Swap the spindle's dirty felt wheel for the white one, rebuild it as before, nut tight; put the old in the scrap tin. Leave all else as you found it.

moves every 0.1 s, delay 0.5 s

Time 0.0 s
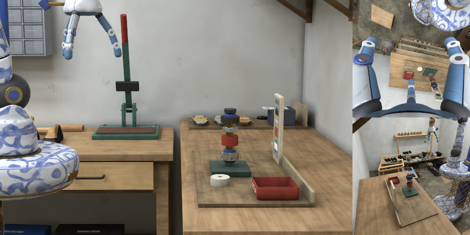C509 R443512580500600500529500596142t500418647i571541647m429541647e368460608

hold
B503503503
B510509512
B520518525
B529527536
B536535544
B540539549
B542540552
B541539551
B536535545
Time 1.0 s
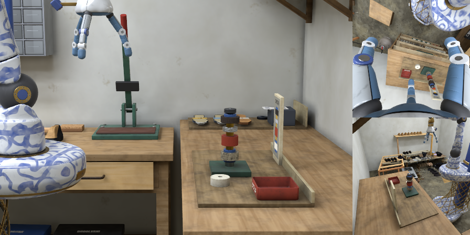C509 R455512589500600501522499597142t500418647i571541647m429541647e379460613

B529529537
B522521527
B513511515
hold
hold
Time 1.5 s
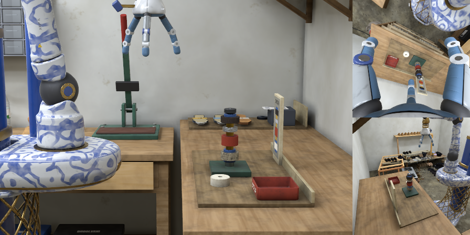C509 R487512621499600500504500600142t500418647i571541647m429541647e407460629

hold
hold
hold
hold
R502500501500508500500t500503500i498499500m502499500
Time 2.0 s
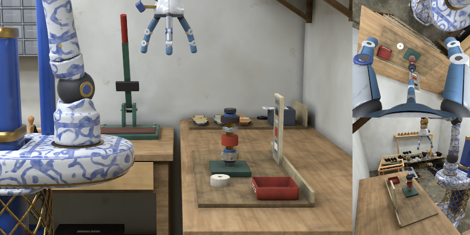C509 R494512630500600500499500600142t500418647i571541647m429541647e414460635

R504500503500518500500t500508500i493496500m507496500
R507500505500529500500t500512500i490494500m510494500
R511500506500536500500t500511500i491495500m509495500
R515500509500540500500t500508500i491495500m509495500
R519500512500541500500t500506500i491495500m509495500
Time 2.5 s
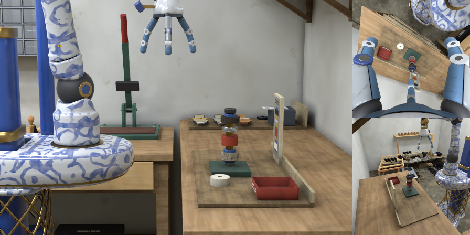C509 R494512631500600500507500600142t500420647i570540647m430540647e414460636

R522500514500540500500t500505500i491495500m509495500
R524500515500540500500t500505500i491495500m509495500
R525500516500540499500t500506500i491495500m509495500
R525500516500541499500t500507500i491494500m509495500
R525500516500541499500t500508500i491494500m510494500
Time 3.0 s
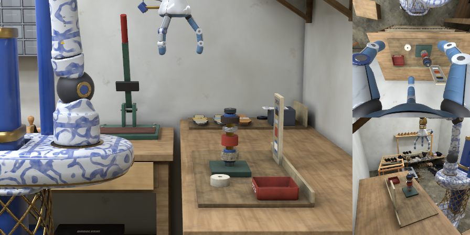C509 R502512635499600500569500573112t500435647i555532647m445532647e421458645

R525501516500540500500t500508500i490494500m510494500
R525500517500540500500t500508500i490494500m510494500
R525500517500540499500t500508500i489494500m510494500
R525500516500541499500t500509500i494497500m505497500
R525500515500541499500t500512500i495497500m505497500e525508519
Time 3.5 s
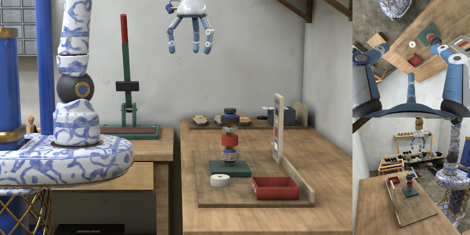C509 R515512644500600500600501507085t500445647i542524647m458524647e434458655

R524501515500541499500t500512500i496498500m504498500e524509519
R521503514500540499500t500503499i494497498m506497498e521509517
R518508511500540499500t500512496i482490493m519489493
R517514510500541499500t500502499i498499499m502499499
R514520509500540499500t500511498i491495497m509494497
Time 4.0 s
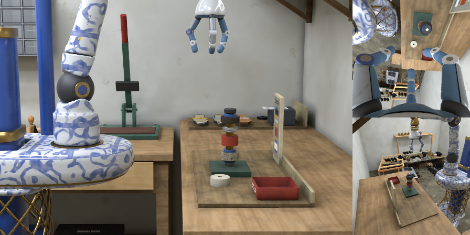C509 R529512653499600499577500437059t500459647i531518647m469518647e448461664

R511524508500540499500t500499502i509505503m491505503
R508527505501541499500
R507528504500541499500
R505529503500541500500
R503529503500540500500e506508516
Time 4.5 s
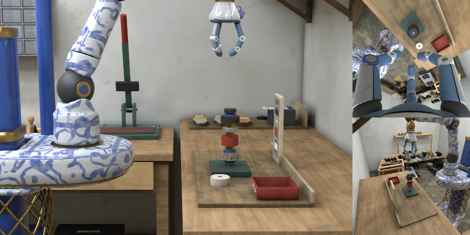C509 R537518658500600499521500402038t500468645i522513644m479512644e458466672

R502529501500540499500e506509517
R502529501500541499500
R501526501500540500500
R501523500500539500500
R500519500500532500500
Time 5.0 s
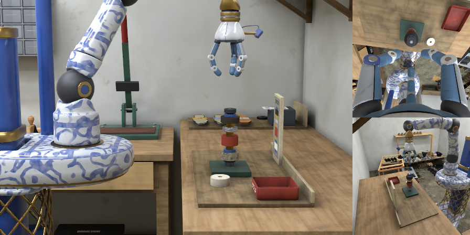C509 R540535661499600500443500418049t500467647i528516646m472516646e461470679

R499515500500523500500
R500509500500512500500
R500505500
R500502500
R500501500
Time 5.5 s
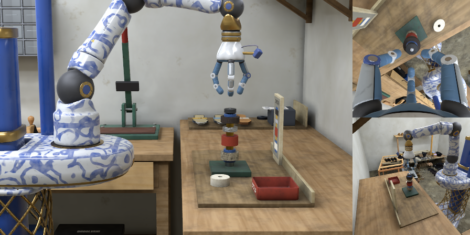C509 R541546661500600500405500468049t500467647i528516646m472516646e465475687

hold
hold
hold
R500504499
R500510499
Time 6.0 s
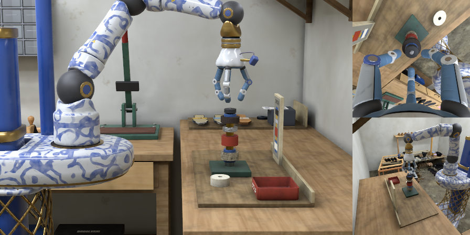C509 R541549661500600500402500478049t500467647i528516646m472516646e465476688

R501516499
R501518499
R500516499
R500512499
R500506500
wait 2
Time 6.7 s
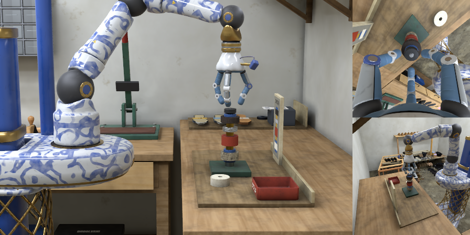C509 R541554661499600500403500478049t500467647i528516646m472516646e467477689

hold
Rt500506500i496498500m504498500
Rt500511500i491495500m509495500
Rt500512500i490494500m510494500
Rt500502499i498499499m502499499
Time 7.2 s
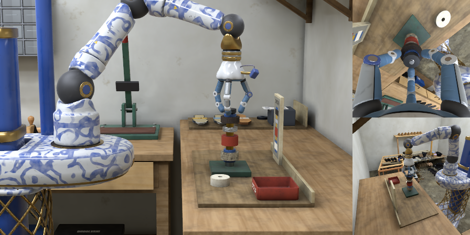C509 R541559660500600500403500478049t500467647i528516646m472516646e468478689

Rt500506497i492495497m508496497
Rt500512494i485491492m515491492
Rt500516493i481489490m519489490
hold
R500499500500492500500
R500499500500478500500
R500499500500463500500
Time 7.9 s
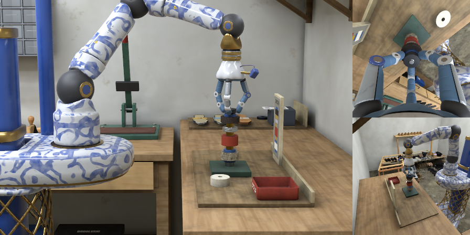C509 R541559661500600500403500478032t500477646i521512646m479512646e468478689

R500499500500451499500i484488491m519491491
R500499500500445499500
R500499500500443500500e497493487
R500499500500443500500
R500499500500443500500
R500499499500442500500
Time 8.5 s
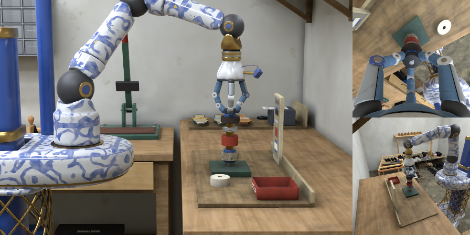C509 R541559660500600500418500442031t500477646i520513645m479511645e467475685

R500499500500442500500
R500499500500443500500
R501499500500443500500
R501499500500443500500i485487492m520492491
R501499499500443500500
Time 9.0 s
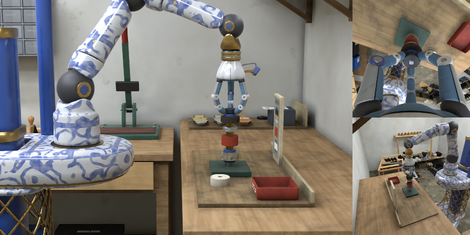C509 R541559661500600500519500402031t500477646i520513645m479511646e466472677

R501499500500443500500e500498492
R501499500500443500500
R500499500500443500500
R500499500500443500500
R501499501500443500500
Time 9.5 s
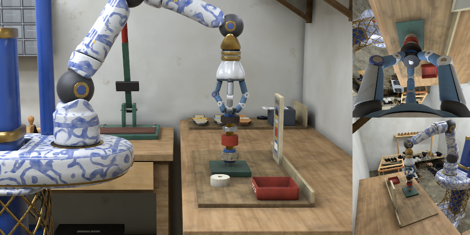C509 R541559660500600500591500458031t500477646i520512645m479511646e465469670

R500499501500443500500i482489491m517491491
R500499501500443500500
R500499501500443500500
R500499500500443500500
R500499500500443500500e501500495
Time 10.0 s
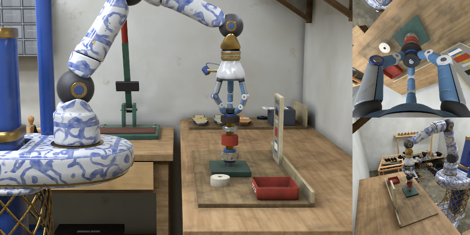C509 R541559660500600500581500558031t500477646i521511646m480512646e465468665

R500499500500443500500
R500499500500443500500
R500499500500442500500
R500499500500442500500
R500499500500451500500
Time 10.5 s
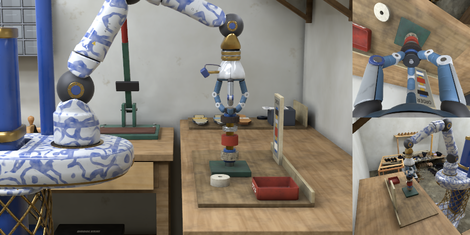C509 R541559660500600500480500598031t500477646i521511646m480512645e465468661

R500499500500465500500
R500499500500475500500
R500499500500478500500
R500500500501479500500e501501478
R499500500501479500500i482489490m517490491e504505458
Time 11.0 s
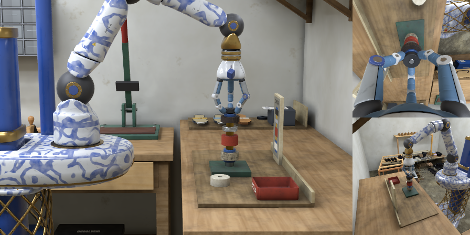C509 R541559660500600500409500542031t500477646i521511646m480512645e465468656

R500500500501477500500e506511447
R500499500500476500500e509518443
R500498500501479499500e509522448
R500498500501488499500
R500498500
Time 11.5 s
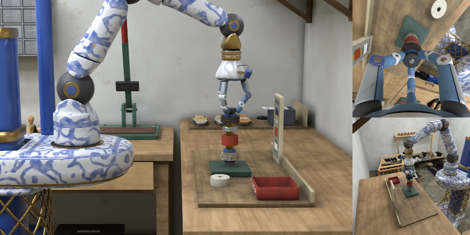C509 R541559661499600500400499497031t500477646i521511646m480512645e466469647

hold
hold
Rt500510496i489492495m512494495e502503495
R500497500t500502499i497498499m503498499
R500496500t500499500i501500500m499500500e502504494
